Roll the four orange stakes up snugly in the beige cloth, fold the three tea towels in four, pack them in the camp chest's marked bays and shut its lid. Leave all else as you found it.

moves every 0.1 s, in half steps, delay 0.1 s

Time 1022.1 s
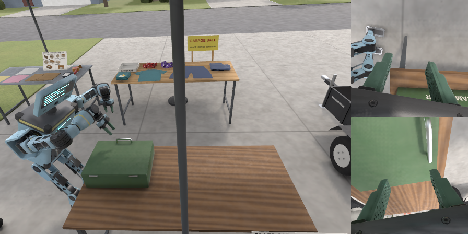C534 R371745567549587494505504600060e318703498 L339756656500600500598500479051e303728719

done
